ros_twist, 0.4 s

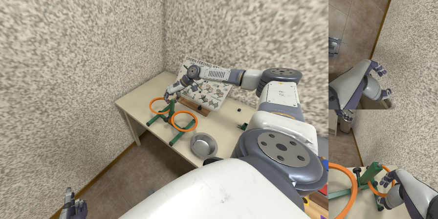R 528 -377 1003, 4 5 -100, 52 85 6, 32, tips 15 24 124, 24 70 125, 6 70 125, -10 41 64, -21 40 58. L 370 237 944, 100 -9 0, -4 -42 91, 46, tips 15 -17 125, 24 -77 126, 7 -77 125, -9 -40 66, -22 -39 60. Base. Head -34 48. Camera 116 -44 1502, 56 -37 -74, -56 -83 0

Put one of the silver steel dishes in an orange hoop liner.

right_twist: {linear: {x: -0.002, y: -0.002, z: 0.028}, angular: {x: 0.00, y: 0.00, z: 0.00}}
right_gripper: {position: 0.032}
right_thumb: {thumb_x: 0.000, thumb_y: 0.000, thumb_z: 0.000}
right_index: {index_x: 0.000, index_y: 0.000, index_z: 0.000}
right_middle: {middle_x: 0.000, middle_y: 0.000, middle_z: 0.000}
right_ring: {ring_x: 0.000, ring_y: -0.003, ring_z: 0.002}
right_little: {little_x: -0.001, little_y: -0.003, little_z: 0.003}
left_twist: {linear: {x: 0.000, y: 0.000, z: 0.000}, angular: {x: 0.00, y: 0.00, z: 0.00}}
left_gripper: {position: 0.046}
left_thumb: {thumb_x: 0.000, thumb_y: 0.000, thumb_z: 0.000}
left_index: {index_x: 0.000, index_y: 0.000, index_z: 0.000}
left_middle: {middle_x: 0.000, middle_y: 0.000, middle_z: 0.000}
left_ring: {ring_x: 0.000, ring_y: 0.000, ring_z: 0.000}
left_little: {little_x: 0.000, little_y: 0.000, little_z: 0.000}
cmd_vel: {linear: {x: 0.000, y: 0.000}, angular: {z: 0.000}}
head: {pan: 0.00, tilt: 0.00}
